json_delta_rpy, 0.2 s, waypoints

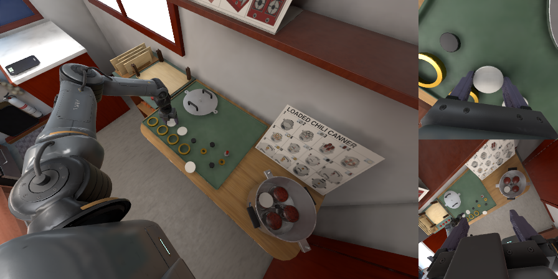R 450 -13 747, 16 11 -98, -31 -94 -16, 94. L 379 597 22, 0 0 -100, 68 -73 0, 63. Base. Head 47 63. Camera 203 46 790, 31 33 -89, 73 -68 0

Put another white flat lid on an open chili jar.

{"right": {"position": {"x": -0.2, "y": -0.2, "z": -0.2}}, "left": {"position": {"x": 0.0, "y": 0.0, "z": 3.0}, "grip": 0.57}, "base": {"forward": 0.0, "left": -0.1, "turn_left": 0.0}}
